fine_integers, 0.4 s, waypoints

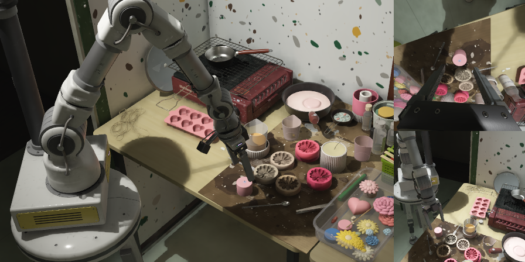R 450 65 90, 22 10 -97, -40 91 0, 70. Camera 328 -1160 1179, 1 79 -61, 100 -6 -7
44975,6460,9001,-6001,28374,691,7026

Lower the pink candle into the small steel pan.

44960,6488,2972,-5994,28376,690,7026
